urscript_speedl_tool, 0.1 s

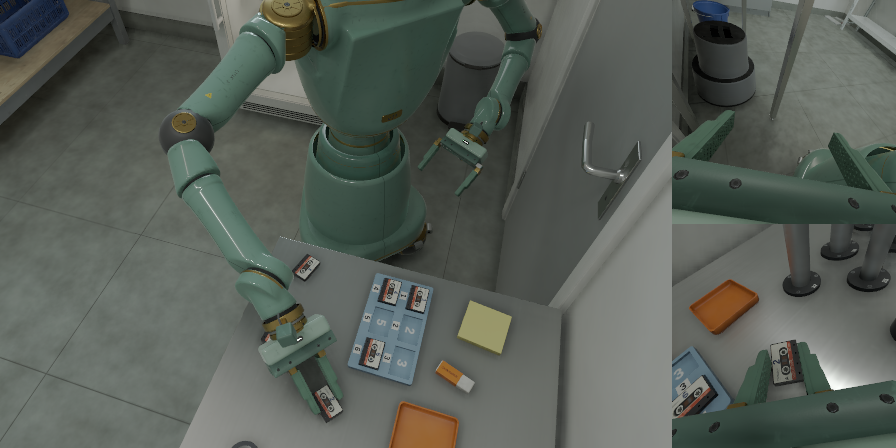R -26 790 249, 45 56 -70, -84 0 -54, 32. L 258 945 855, -63 51 -59, -70 -4 71, 110. Camera 1610, -1 80 60, 100 1 0

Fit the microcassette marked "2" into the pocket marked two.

speedl(in_tool([0.047, 0.002, -0.028, 0.00, 0.00, 0.00]), a=5) # right
rq_move(192) # right
speedl(in_tool([0.000, 0.000, 0.000, 0.00, 0.00, 0.00]), a=5) # left
rq_move(0) # left
